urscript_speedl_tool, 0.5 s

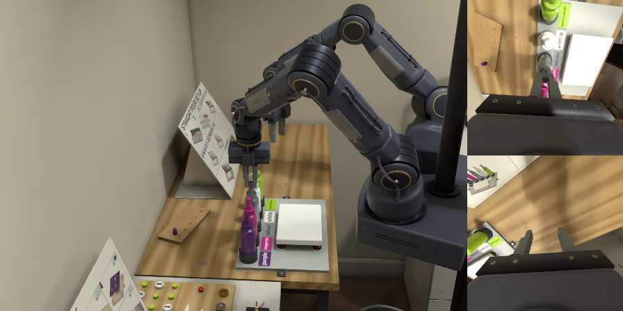R 106 809 1625, 0 100 0, 53 0 85, 52. L 6 778 1272, 0 100 0, 99 0 -12, 11. Base. Camera 951, -3 48 88, 100 6 0

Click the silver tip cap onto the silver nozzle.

speedl(in_tool([0.000, 0.000, 0.000, 0.00, 0.00, 0.00]), a=5) # right
rq_move(134) # right
speedl(in_tool([0.000, -0.001, 0.017, 0.00, 0.00, 0.00]), a=5) # left
rq_move(201) # left
set_base([0.000, 0.000, 0.000])
